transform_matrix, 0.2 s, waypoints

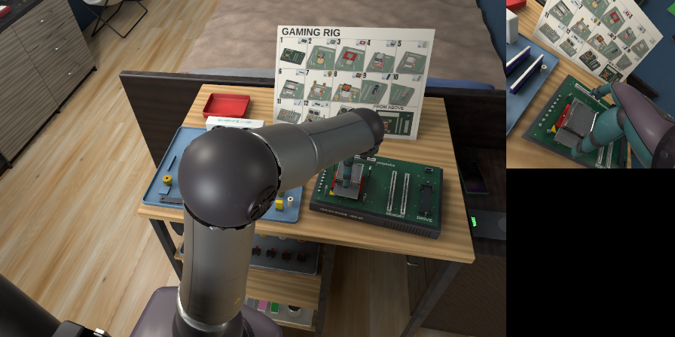R 510 -160 126, 0 0 -100, 100 0 0, 96, tips 15 -12 123, 24 105 125, 6 105 126, -10 40 66, -21 39 60. Base. Camera -109 -193 774, 62 28 -73, 33 -94 -8
matrix: -0.003 1.000 -0.002 0.510 1.000 0.003 -0.004 -0.160 -0.004 -0.002 -1.000 0.126; gripper: 0.096; thumb: 0.015 -0.012 0.123; index: 0.024 0.105 0.125; middle: 0.006 0.105 0.126; ring: -0.010 0.040 0.066; little: -0.021 0.039 0.060
base: 0.000 0.000 0.000

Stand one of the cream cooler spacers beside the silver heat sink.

matrix: -0.129 0.992 0.007 0.517 0.991 0.129 -0.033 -0.136 -0.034 0.002 -0.999 0.133; gripper: 0.079; thumb: 0.015 0.002 0.125; index: 0.024 0.092 0.126; middle: 0.006 0.095 0.126; ring: -0.010 0.040 0.065
